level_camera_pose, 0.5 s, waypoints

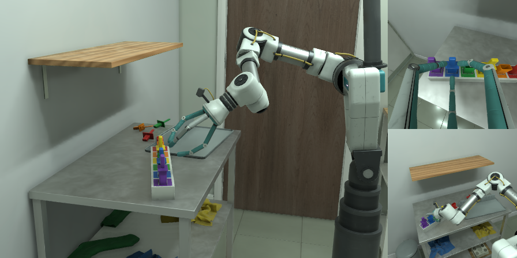R -61 422 1320, -78 62 -8, 21 37 90, 39, tips 0 -22 200, 19 11 199, -30 17 202. Base. Camera 567, 0 27 96, 100 -1 0
R485605580422562492521537590039t500500500i500500500m500500500 B500500500

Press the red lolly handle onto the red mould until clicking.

R490595581422563492521537590032m510494498
